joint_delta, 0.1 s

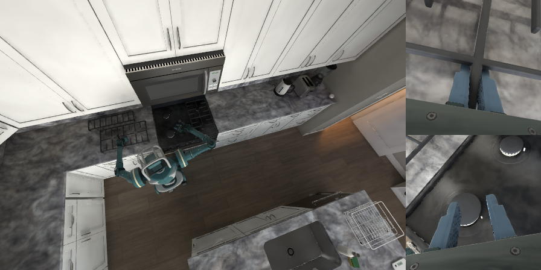R joints 31 100 -29 127 -77 37 -6, 440 -304 198, 63 44 -64, 58 -82 0, 34. L joints 41 38 -34 82 -140 58 13, 657 295 21, 70 -12 -71, -17 -99 0, 11. Torso joints 438. Base. Camera -323 -170 1722, 33 -22 -92, -44 -90 6

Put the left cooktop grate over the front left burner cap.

R503509493503509491493500 L510507503519506522505489 B500500500
